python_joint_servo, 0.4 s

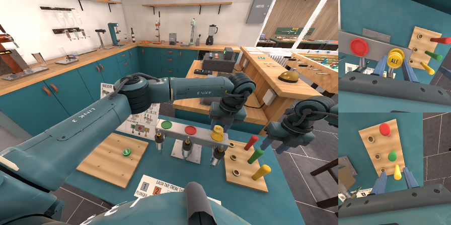R joints 111 63 -123 104 -84 74 -137, 441 -340 186, 0 0 -100, -10 -100 0, 46. L joints 91 -9 -89 67 -96 89 -108, 470 -128 232, 11 -1 -99, -7 -100 0, 41. Torso joints 454. Base. Head 11 40. Camera 113 16 591, 75 15 -64, 19 -98 0
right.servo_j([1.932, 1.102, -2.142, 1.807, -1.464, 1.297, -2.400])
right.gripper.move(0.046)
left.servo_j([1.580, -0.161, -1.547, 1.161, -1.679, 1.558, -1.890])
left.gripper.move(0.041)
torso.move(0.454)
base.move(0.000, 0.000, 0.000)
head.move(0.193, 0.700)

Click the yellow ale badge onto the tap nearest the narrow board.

left.servo_j([1.545, -0.179, -1.572, 1.136, -1.702, 1.518, -1.898])
left.gripper.move(0.031)
